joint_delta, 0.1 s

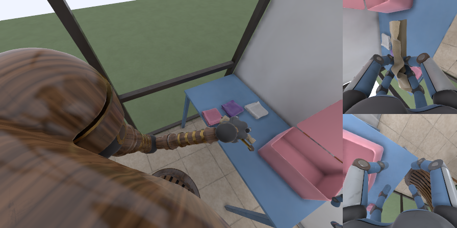R joints 102 103 -110 126 -91 67 67, 397 -580 1068, 0 0 -100, -71 71 0, 90, tips 0 -55 179, 54 0 179, 0 54 179, -54 0 179. L joints 35 14 -84 129 -9 -90 75, 567 -104 1029, 67 -26 -70, -72 -47 -51, 14, tips 0 18 176, 17 -3 176, 3 -16 176, -18 4 176. Torso joints 460. Base. Head 35 58. Camera 90 35 1686, 43 31 -85, 57 -82 0

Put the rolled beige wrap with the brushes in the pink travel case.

R500500500499500500499499t500500500i500500500m500500500r500500500 L498501501499500500501486t500494497i491503495m498509495r510496495 B501499499 E499500
